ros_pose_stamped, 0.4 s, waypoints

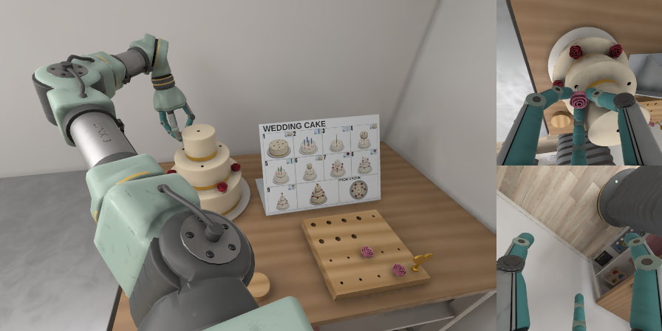R 385 -351 358, 0 0 -100, 0 100 0, 142, tips 0 -82 147, 71 41 147, -71 41 147. L 74 770 241, 11 -9 -99, 94 34 7, 24, tips 0 19 146, 17 -10 146, -17 -10 146. Base. Head 70 37. Camera 52 83 611, 27 75 -60, 94 -34 0
right_pose: {position: {x: 0.3852, y: -0.3509, z: 0.3581}, orientation: {x: -0.001, y: -1.000, z: 0.000, w: 0.000}}
right_gripper: {position: 0.1421}
right_thumb: {thumb_x: 0.0000, thumb_y: -0.0818, thumb_z: 0.1467}
right_index: {index_x: 0.0707, index_y: 0.0408, index_z: 0.1467}
right_middle: {middle_x: -0.0707, middle_y: 0.0408, middle_z: 0.1467}
left_pose: {position: {x: 0.0743, y: 0.7704, z: 0.2407}, orientation: {x: 0.576, y: 0.814, z: -0.005, w: 0.071}}
left_gripper: {position: 0.0236}
left_thumb: {thumb_x: 0.0000, thumb_y: 0.0191, thumb_z: 0.1462}
left_index: {index_x: 0.0172, index_y: -0.0100, index_z: 0.1462}
left_middle: {middle_x: -0.0174, middle_y: -0.0104, middle_z: 0.1456}
base: {forward: 0.0000, left: 0.0000, turn_left: 0.000}
head: {pan: 1.223, tilt: 0.645}

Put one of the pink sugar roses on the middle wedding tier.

right_pose: {position: {x: 0.3852, y: -0.3508, z: 0.3581}, orientation: {x: -0.001, y: -1.000, z: 0.000, w: 0.001}}
left_pose: {position: {x: 0.0726, y: 0.7656, z: 0.2353}, orientation: {x: 0.576, y: 0.814, z: -0.005, w: 0.071}}
left_gripper: {position: 0.0090}
left_thumb: {thumb_x: 0.0000, thumb_y: 0.0108, thumb_z: 0.1428}
left_index: {index_x: 0.0062, index_y: -0.0025, index_z: 0.1404}
left_middle: {middle_x: -0.0082, middle_y: -0.0047, middle_z: 0.1413}
base: {forward: 0.0002, left: 0.0001, turn_left: 0.000}
head: {pan: 1.221, tilt: 0.646}
